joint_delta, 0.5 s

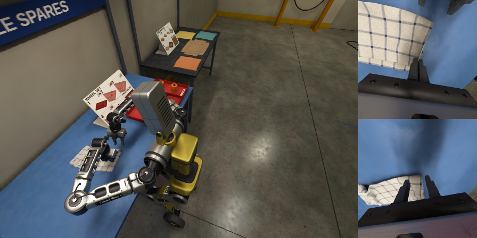R joints 108 17 -100 98 -69 71 153, 391 35 68, -4 22 -98, -97 -26 -2, 40. L joints 99 50 -90 122 -81 88 -3, 367 152 56, 2 -8 -100, -97 -26 0, 2. Torso joints 311. Base. Camera -219 475 1005, 25 -63 -74, -93 -37 0

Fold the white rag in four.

R500500500500499500500500 L534527518510546507489503 B500500500
